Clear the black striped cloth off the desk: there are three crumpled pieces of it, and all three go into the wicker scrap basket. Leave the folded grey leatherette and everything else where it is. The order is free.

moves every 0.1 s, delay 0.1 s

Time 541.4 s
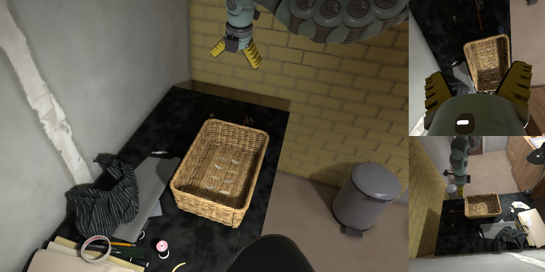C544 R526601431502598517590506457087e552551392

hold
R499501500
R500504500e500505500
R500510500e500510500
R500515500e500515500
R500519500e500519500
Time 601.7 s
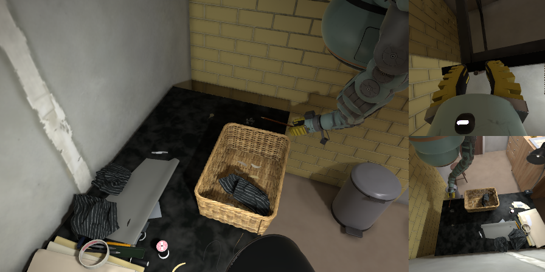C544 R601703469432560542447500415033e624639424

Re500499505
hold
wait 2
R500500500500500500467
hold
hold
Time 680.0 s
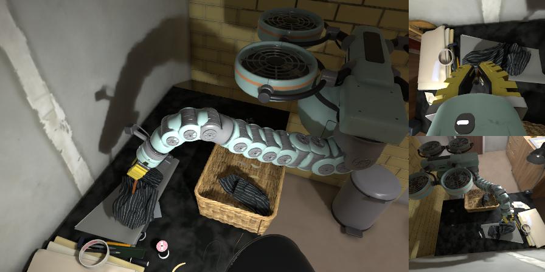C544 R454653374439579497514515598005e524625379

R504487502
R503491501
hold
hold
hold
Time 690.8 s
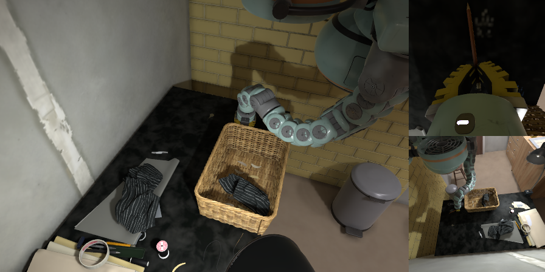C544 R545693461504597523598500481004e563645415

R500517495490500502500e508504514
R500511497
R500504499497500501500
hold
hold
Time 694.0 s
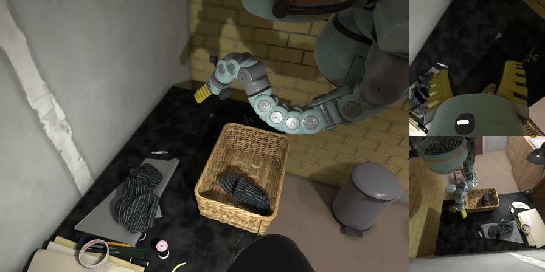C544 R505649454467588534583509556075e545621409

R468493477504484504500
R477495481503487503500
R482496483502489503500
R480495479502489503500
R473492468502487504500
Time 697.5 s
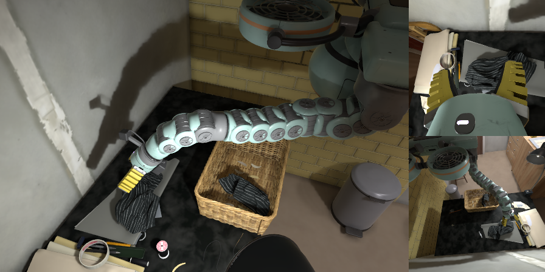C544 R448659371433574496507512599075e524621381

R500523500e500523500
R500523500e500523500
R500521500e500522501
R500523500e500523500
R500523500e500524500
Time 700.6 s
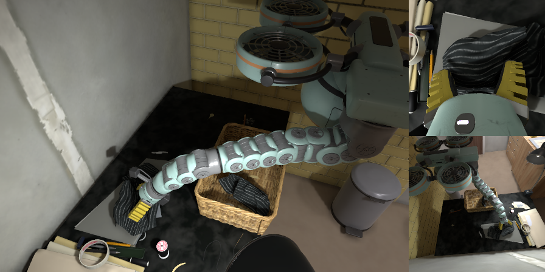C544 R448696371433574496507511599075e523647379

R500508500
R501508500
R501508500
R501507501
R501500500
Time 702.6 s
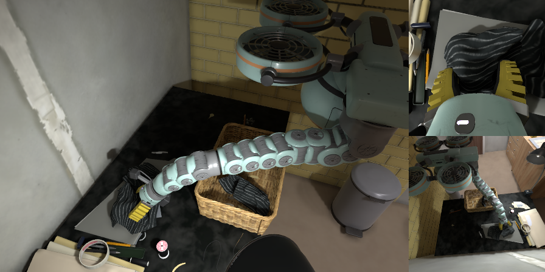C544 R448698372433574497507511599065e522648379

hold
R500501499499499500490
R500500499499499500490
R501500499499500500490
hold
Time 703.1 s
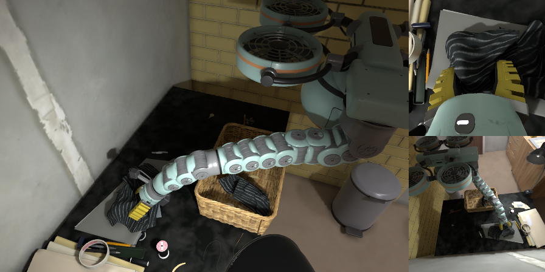C544 R448698372433574496506511599055e522647379

hold
hold
R500501499500500500490
R500500499500500500490
R500500498499500500490
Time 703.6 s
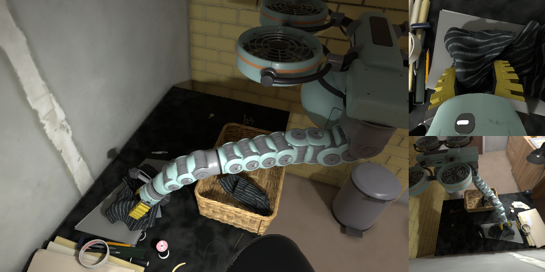C544 R448698372433574497507511599048e522647379

hold
hold
hold
R501501499500499500490
R501500499500499500490
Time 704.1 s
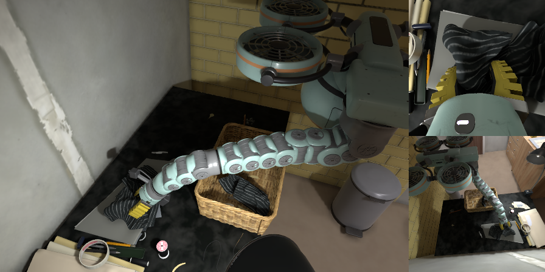C544 R448697372433574496507511599040e522647379

R500500499500500500490
R500500499499500500495
R500500499
R500500501500500500500
hold
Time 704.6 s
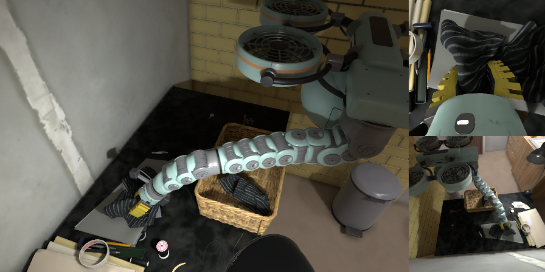C544 R448697371434575496506511599034e522647379

R500501500
R500501500500500500490
R500500500500500500490
R500499500500500500490
hold
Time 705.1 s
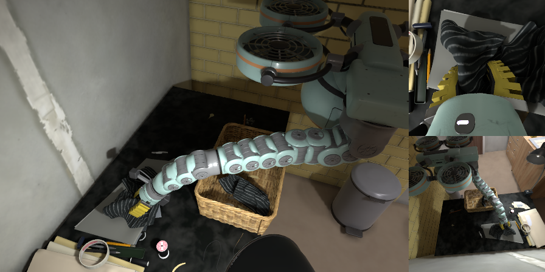C544 R448697371434575496506511599032e522647379

R500500500500500500490
hold
hold
hold
R501501500499500500490
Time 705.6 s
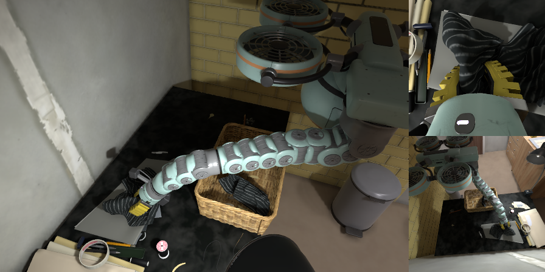C544 R448697371434575496506511599024e522647379

R501500500499500500490
R500500500500500500490
hold
hold
hold
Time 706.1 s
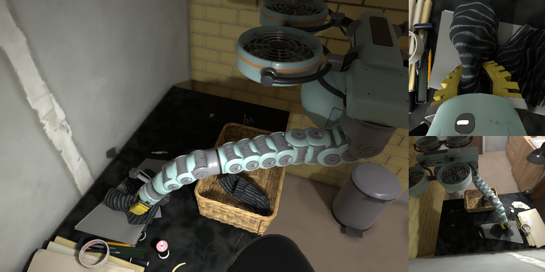C544 R448697371433575496506511599013e522647379

R500500501500500500493
R500500500500500500493
R500499500500500500495
hold
hold
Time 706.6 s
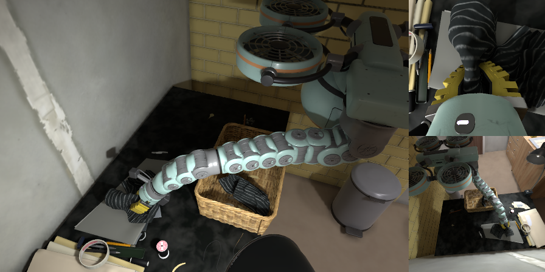C544 R448697371433575496506511599003e522647379

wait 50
R501496500e500494501
R500490500e500489500
R500483500e500483500
R500478499e500479500
R500473501e500473501
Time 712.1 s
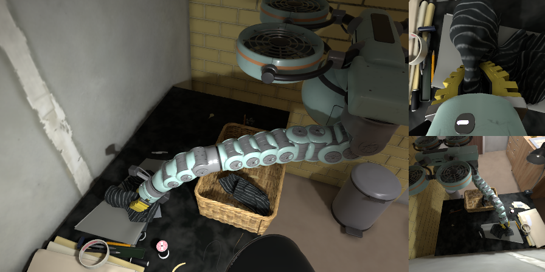C544 R448692371434575496506511599003e522640379

R500470500e500470501
R500471500e500471501
R499474500e499475500
R500479501e500479500
R500478500e500479500
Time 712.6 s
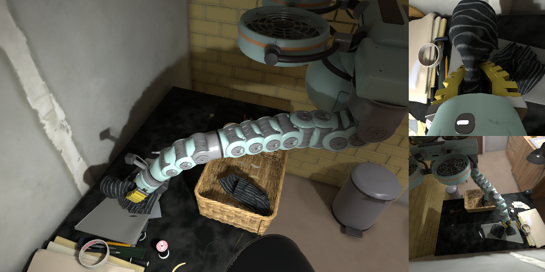C544 R448678371433575496506511599003e522627380

R500477500e500477500
R500478500e500478500
R500478500e500478500
R500479500e500479500
R500479500e500480500
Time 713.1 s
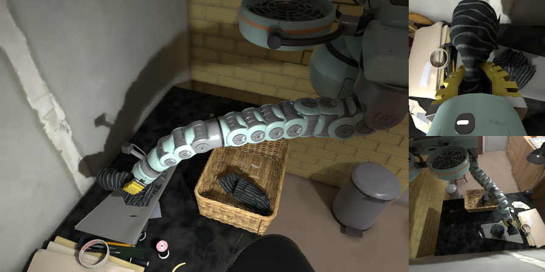C544 R448667371433575496506511599003e522616380

R500479500e500479500
R500478501e500478500
R500477500e500477500
R500476500e500476500
R500476500e500476500
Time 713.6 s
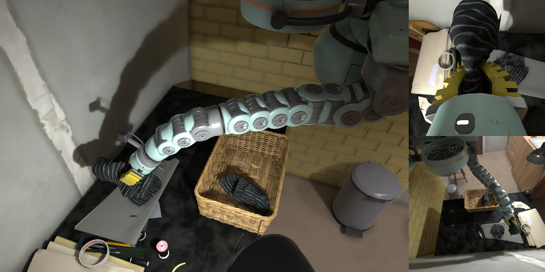C544 R448656371433575496506511599003e522605380

R500477500e500476500
R500479500e500479500
R500482500e500482499
R500486500e500486498
R500492500
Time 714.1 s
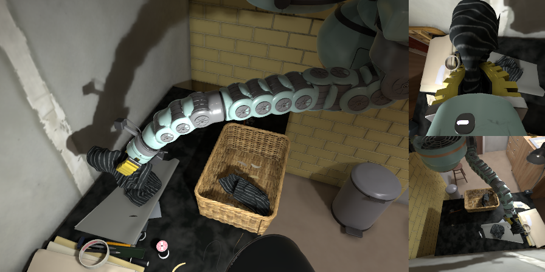C544 R448645372434575496506511599003e522595379

hold
hold
hold
hold
hold
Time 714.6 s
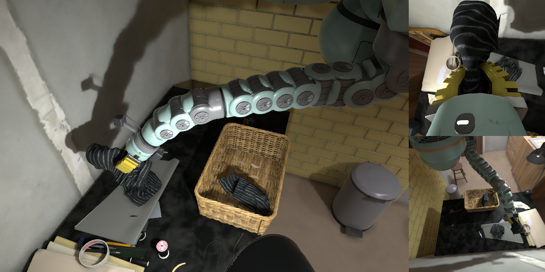C544 R448644372433575496506511599003e522594379

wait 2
Re501506500
hold
Re503512498
hold
R502499500499501501500
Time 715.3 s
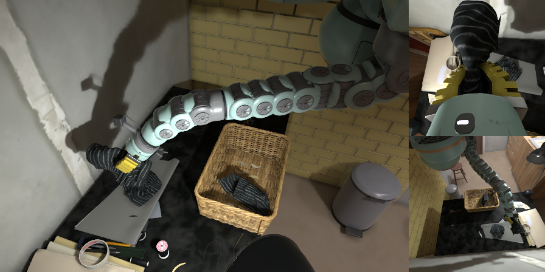C544 R448644371433575496506511599003e523598379

R506499502499502500500e510523497
R511499504499502500500e512527498
R513499504499502500500
R512498506498503501500
R512499504
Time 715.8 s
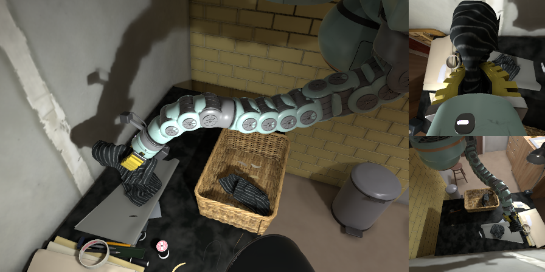C544 R453643373433574496510514599003e529609378

R511498505499502500500
R511499505499503500500
R511499505498503500500
R515499506498503501500
R523498510497505501500
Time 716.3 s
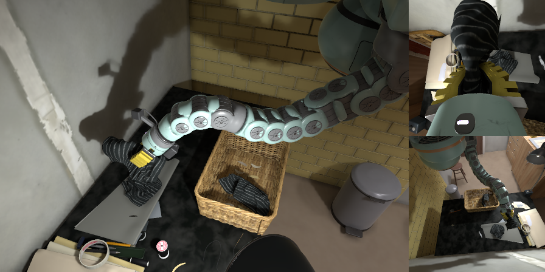C544 R459642376432573497514517598003e534615378

R531497512496507501500
R537499514495508501500
R540499516493510501500
R544500517492511501500
R547500519491514501500e533516494
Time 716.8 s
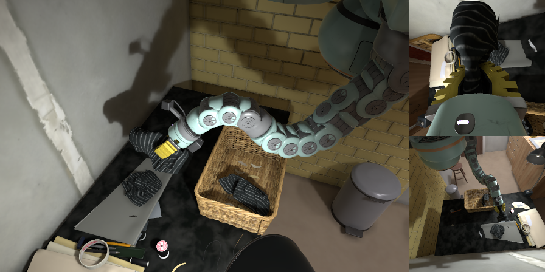C544 R478641383430571500528527592003e548626377

R547502519490515500500e532513492
R542505517489517497500
R535508515489516495500
R529510513489516494500
R527514513489516493500
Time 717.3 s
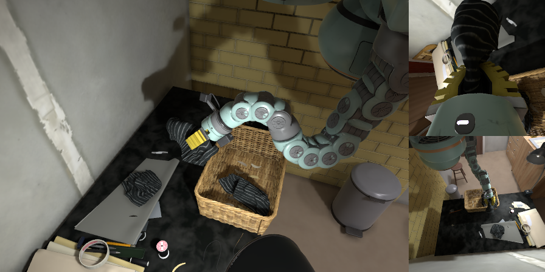C544 R499643391433574506552540575003e561630375

R526517511489516493500
R525518510489517494500
R526520508489517494500
R525522507489517495500
R525526506489517495500e517507491
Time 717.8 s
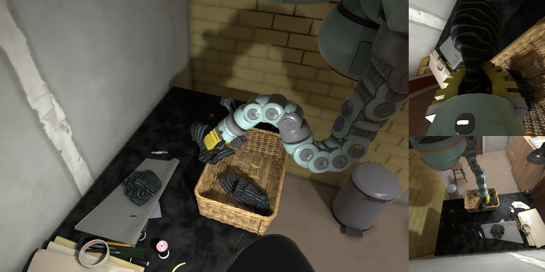C544 R512652396443582509574547549003e568633373

R525529506490517495500e519507490
R524530504490516496500e518507491
R522530504491516496500
R520530504493513498500
R519530503495510499500
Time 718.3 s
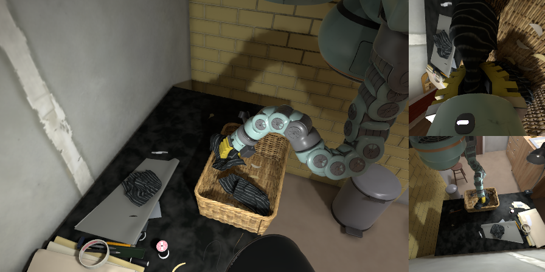C544 R523667398451587509586547519003e578637369

R518532502496509500500
R517532501496509500500
R516532500496508500500e515506491
R514530500497508500500
R509520500498505500500
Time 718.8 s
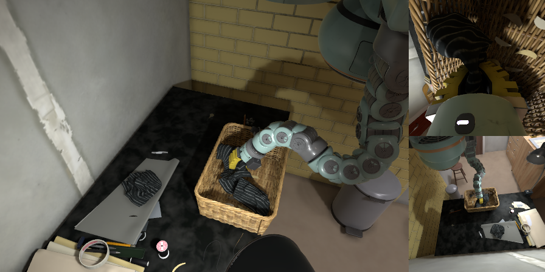C544 R532683398452587511588548502003e586641365

hold
R499500500500500500500
hold
R500500500
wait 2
R500500500500500500540
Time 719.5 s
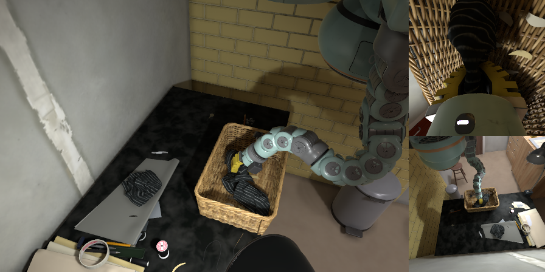C544 R533685398453588511588547501003e587642365

R500500500500500500540
R500500500500500500540
R500500500500500500540
R500500500500500500540
R500500500500500500540
R500500500500500500540
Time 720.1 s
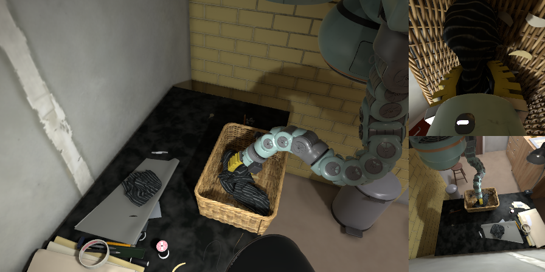C544 R533685398453588511588547501039e587642365

R500500500500500500535
hold
hold
hold
hold
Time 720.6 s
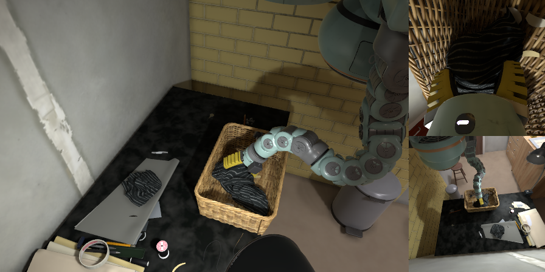C544 R533685398453588511588547501075e587642365

hold
hold
R494485501501497499500
R488471502503495499500
R482462502503493499500
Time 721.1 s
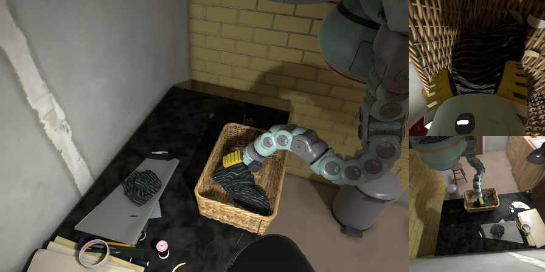C544 R531679399453588511588547505076e585641366

R481463501504492499500e475488508
R478464500505489500500
R476466497507486501500
R475468496508484502500
R474470494509483503500
